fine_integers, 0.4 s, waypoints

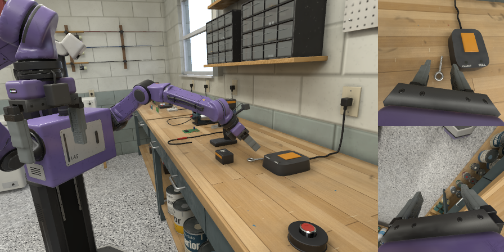R 528 -363 256, 0 0 -100, 0 100 0, 94. L 765 278 69, 58 36 -73, 53 -85 0, 50. Camera 937 -610 383, -44 86 -25, 89 44 -6
52802,-36333,25634,17,31409,5,9400,76522,27788,6872,-26439,-7496,-10377,5004

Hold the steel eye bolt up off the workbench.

52814,-36354,25626,15,31410,2,9400,77223,28263,5936,-26491,-7562,-10419,2004
